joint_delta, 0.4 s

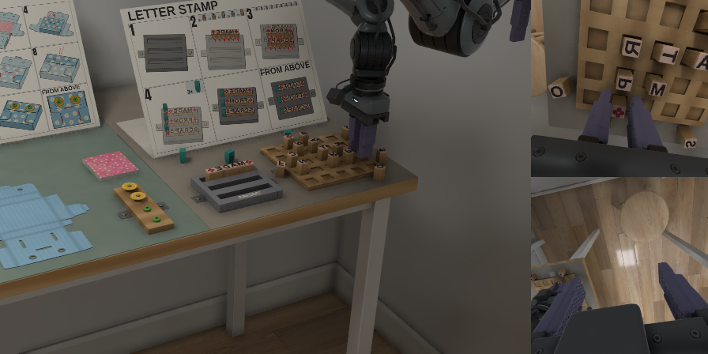R joints 44 -14 -15 63 1 -109 19, 617 -31 317, 0 0 -100, 0 -100 0, 94. L joints 45 31 -77 67 -62 -28 114, 457 227 35, 0 0 -100, 0 100 0, 24. Torso joints 772. Base. Camera -544 -1035 794, 47 75 -46, 86 -50 5

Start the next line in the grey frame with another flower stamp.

L500501500502500499500484 B500500500
